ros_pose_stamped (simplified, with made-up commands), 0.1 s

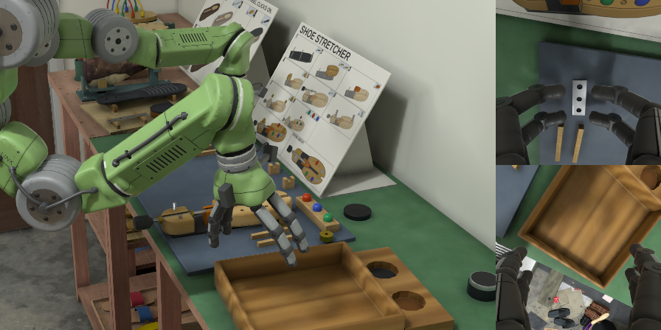R 403 -349 144, 23 -1 -97, 50 -86 13, 126, tips 18 -74 147, 18 74 147, -18 74 147, -18 -74 147. L 638 273 19, 0 0 -100, 9 -100 0, 28, tips 18 22 130, 18 -22 130, -18 -22 130, -18 22 130. Base. Camera -99 -1367 816, 39 82 -43, 91 -42 2
right_pose: {position: {x: 0.4028, y: -0.3494, z: 0.1437}, orientation: {x: 0.957, y: 0.265, z: 0.109, w: 0.035}}
right_gripper: {position: 0.1261}
right_thumb: {thumb_x: 0.0184, thumb_y: -0.0738, thumb_z: 0.1467}
right_index: {index_x: 0.0184, index_y: 0.0736, index_z: 0.1467}
right_middle: {middle_x: -0.0184, middle_y: 0.0736, middle_z: 0.1467}
right_ring: {ring_x: -0.0184, ring_y: -0.0736, ring_z: 0.1467}
left_pose: {position: {x: 0.6375, y: 0.2725, z: 0.0194}, orientation: {x: 0.999, y: 0.045, z: -0.002, w: 0.001}}
left_gripper: {position: 0.0279}
left_thumb: {thumb_x: 0.0184, thumb_y: 0.0217, thumb_z: 0.1304}
left_index: {index_x: 0.0184, index_y: -0.0222, index_z: 0.1302}
left_middle: {middle_x: -0.0184, middle_y: -0.0222, middle_z: 0.1304}
left_ring: {ring_x: -0.0184, ring_y: 0.0217, ring_z: 0.1303}
base: {forward: 0.0000, left: 0.0000, turn_left: 0.000}

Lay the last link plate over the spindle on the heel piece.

right_pose: {position: {x: 0.4029, y: -0.3493, z: 0.1436}, orientation: {x: 0.957, y: 0.265, z: 0.108, w: 0.035}}
left_pose: {position: {x: 0.6375, y: 0.2730, z: 0.0074}, orientation: {x: 0.999, y: 0.045, z: -0.001, w: 0.001}}
left_index: {index_x: 0.0184, index_y: -0.0225, index_z: 0.1301}
left_middle: {middle_x: -0.0184, middle_y: -0.0225, middle_z: 0.1303}
base: {forward: 0.0000, left: -0.0001, turn_left: 0.000}
